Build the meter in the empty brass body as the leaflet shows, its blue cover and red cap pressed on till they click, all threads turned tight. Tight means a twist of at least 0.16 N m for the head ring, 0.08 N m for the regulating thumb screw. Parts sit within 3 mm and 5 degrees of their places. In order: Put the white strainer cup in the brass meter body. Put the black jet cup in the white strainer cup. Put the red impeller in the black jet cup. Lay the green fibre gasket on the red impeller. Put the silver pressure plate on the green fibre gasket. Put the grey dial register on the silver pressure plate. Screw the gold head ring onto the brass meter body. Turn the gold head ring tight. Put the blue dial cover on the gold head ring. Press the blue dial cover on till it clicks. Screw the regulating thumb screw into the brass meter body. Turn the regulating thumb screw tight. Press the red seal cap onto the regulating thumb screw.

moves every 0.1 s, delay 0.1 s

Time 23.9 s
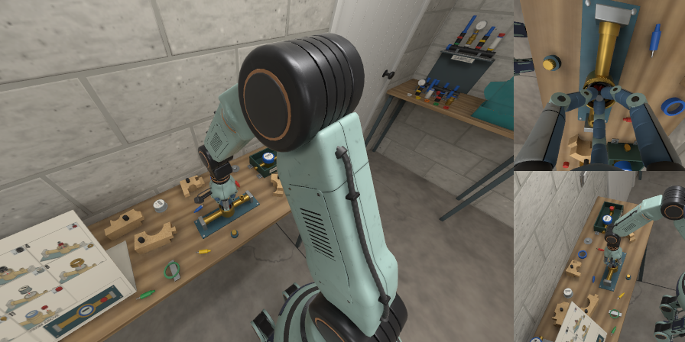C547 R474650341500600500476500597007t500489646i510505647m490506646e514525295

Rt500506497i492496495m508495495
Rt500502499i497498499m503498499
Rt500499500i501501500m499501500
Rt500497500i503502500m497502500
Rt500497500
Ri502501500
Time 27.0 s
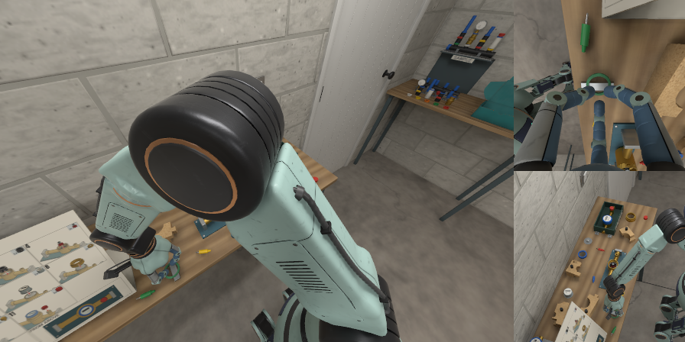C547 R435653289500600501490500600017t500484646i514508647m486508647e495528277

hold
R500503500t500494500i505503500m495503500
R500507500t500482500i515509500m485509500
R501512500t500480500i518510500m483510500
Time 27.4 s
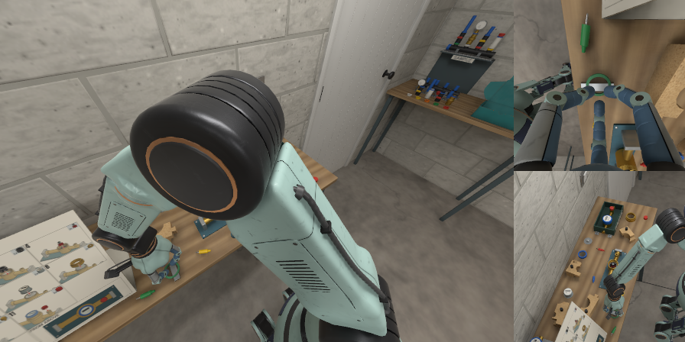C547 R435653289500600500490500600019t500482647i515509647m485509647e494528278

R501516500
R500517500m493504500
R500515500
R500511500
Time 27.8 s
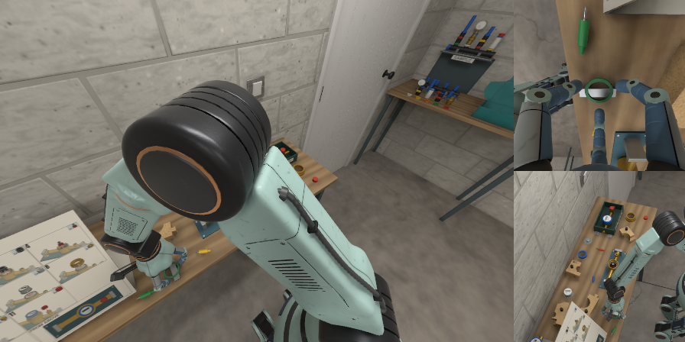C547 R435659289500600500490500600057t500463647i532518647m469518647e491531279

R500507500
R500504500
R500503500
hold
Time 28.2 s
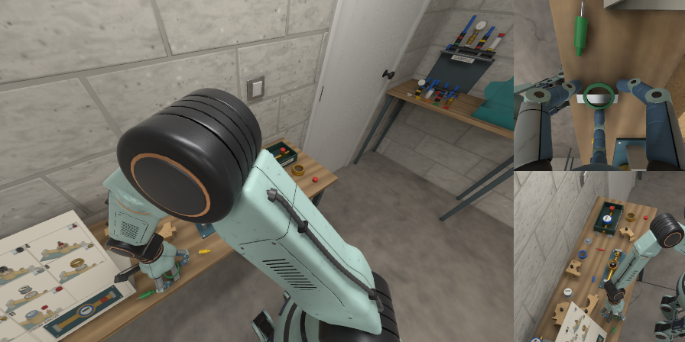C547 R435663289500600500491500600059t500463647i533518647m468518646e489533279

hold
R501501500t500505500i495498500m504498500
R501499501
Rt500505500
Rt500505500i496497500m504498500
